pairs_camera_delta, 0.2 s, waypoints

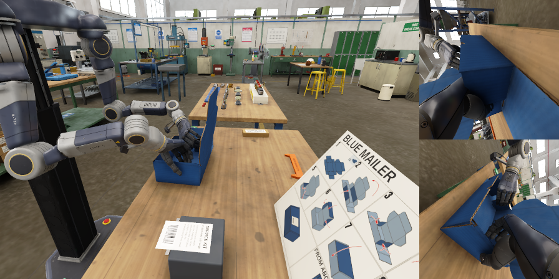R -103 101 764, 47 83 31, 19 -43 88, 38, tips 13 16 124, 20 67 124, 4 69 124, -12 69 122, -27 71 109. L -51 32 962, 78 61 9, 21 -40 89, 0, tips 11 -41 123, 17 -54 125, 2 -52 126, -13 -53 120, -29 -52 109. Base. Camera 1262, 0 -91 -41

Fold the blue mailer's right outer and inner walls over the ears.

R: position x=-2 y=+8 z=+3 rotation rx=-0.2 ry=+0.6 rz=-2.6 grip=-29 thumb thumb_x=+5 thumb_y=+22 thumb_z=-4 index index_x=+0 index_y=-10 index_z=-2 middle middle_x=+0 middle_y=-6 middle_z=-1 ring ring_x=+0 ring_y=-6 ring_z=+0 little little_x=+0 little_y=-6 little_z=+0 | L: position x=+1 y=+6 z=+3 rotation rx=-0.6 ry=+0.9 rz=-1.4 thumb thumb_x=+8 thumb_y=-28 thumb_z=-14 index index_x=+3 index_y=+18 index_z=-8 middle middle_x=+3 middle_y=+12 middle_z=-7 ring ring_x=+0 ring_y=+1 ring_z=+0 little little_x=+2 little_y=+2 little_z=+0 | base forward=+0 left=+0 turn_left=+0.0
